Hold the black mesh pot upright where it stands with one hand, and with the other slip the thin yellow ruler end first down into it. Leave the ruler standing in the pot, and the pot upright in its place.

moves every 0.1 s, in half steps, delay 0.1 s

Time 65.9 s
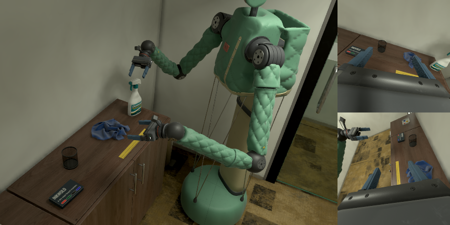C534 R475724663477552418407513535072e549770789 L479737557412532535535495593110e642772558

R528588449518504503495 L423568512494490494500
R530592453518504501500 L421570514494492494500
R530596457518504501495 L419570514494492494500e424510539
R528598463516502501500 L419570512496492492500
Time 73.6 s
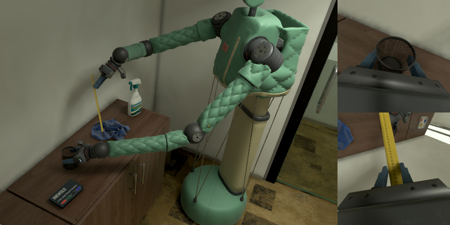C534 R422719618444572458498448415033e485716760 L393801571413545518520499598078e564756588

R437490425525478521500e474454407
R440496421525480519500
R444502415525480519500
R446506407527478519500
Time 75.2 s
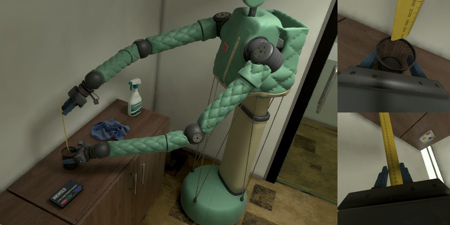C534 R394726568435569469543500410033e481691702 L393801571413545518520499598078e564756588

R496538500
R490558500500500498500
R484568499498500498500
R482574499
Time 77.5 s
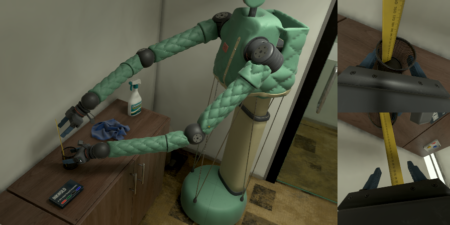C534 R389754566435570469543500410075e487702694 L393801570413545518520499598078e564756588

R545440524
R551430528e486494535
R555426529e486494533
R547438522e491492522 L514488501
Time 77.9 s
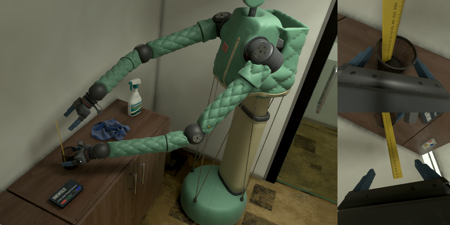C534 R399742571435570469543500410110e483700705 L393802571413545518520499598110e564756588

R535454516e496492508 L532480495
R522470511e500496496 L554468491
R512484505 L573458487
L583456486500500500500
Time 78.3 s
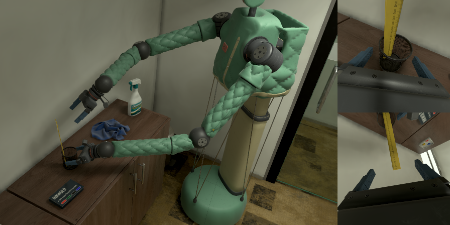C534 R405734574435570469543500410110e480698712 L401798569413545518520500598110e572761586

L585454484
L569460489e545520486
R500498504 L550470492
L528482499
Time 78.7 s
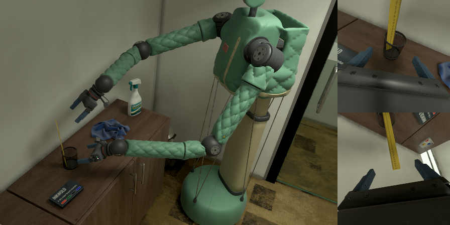C534 R405733574435570469543500410110e480698712 L417790566413545518520499598110e589769581

R500498506 L512492501
hold
L502496502
hold
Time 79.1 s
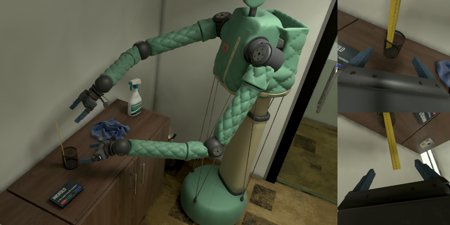C534 R405734574436570469543500410110e480698712 L419789565413545518520499598110e592771581

hold
hold
R502494506 L500496506
R502494508 L500496508
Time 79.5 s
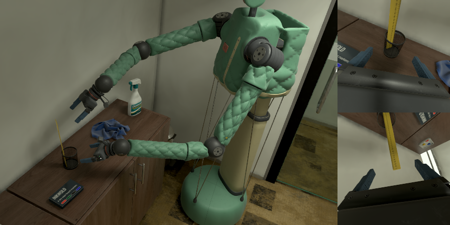C534 R405734574436570469543500410110e480698712 L419788565413545518520499598110e592771580

hold
hold
hold
hold
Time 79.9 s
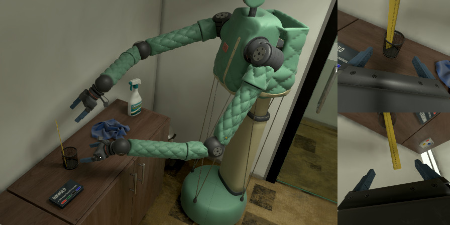C534 R405733575436570469543500410110e480698713 L419788566413545518520499598110e592771581

hold
hold
hold
hold
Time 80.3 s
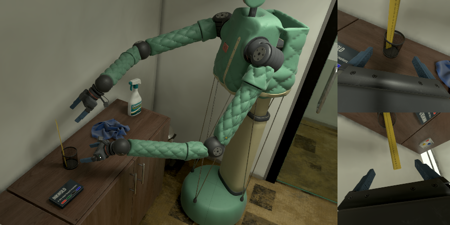C534 R405733575436570469543500410110e480698713 L419788566413545518520499598110e592771581

hold
hold
hold
hold
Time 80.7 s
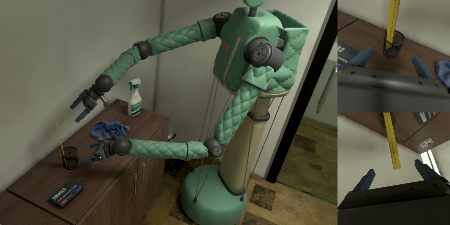C534 R405733575436570469543500410110e480698713 L419788566413545518520499598110e592771581

done
